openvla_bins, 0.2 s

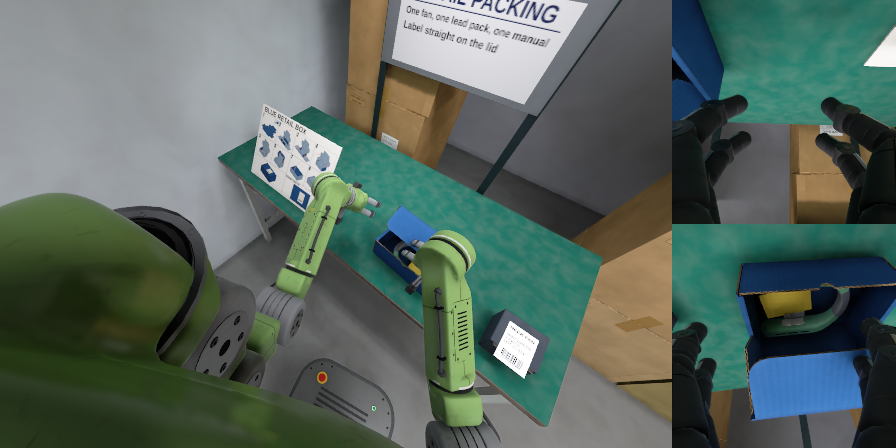R 254 115 662, 26 23 94, -68 -64 35, 126, tips 19 -74 147, 18 74 147, -18 74 146, -18 -74 147. L 96 -76 835, 44 2 90, -75 -54 39, 62, tips 18 39 147, 18 -39 147, -18 -39 147, -18 39 147. Base. Camera 789, 0 -58 -81

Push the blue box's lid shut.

128 128 128 128 128 128 255 128 128 128 128 128 128 128 128 128 128 128 128 136 122 131 118 123 135 147 128 134 128 128 121 128 128 122 128 128 135 128 128 128 128
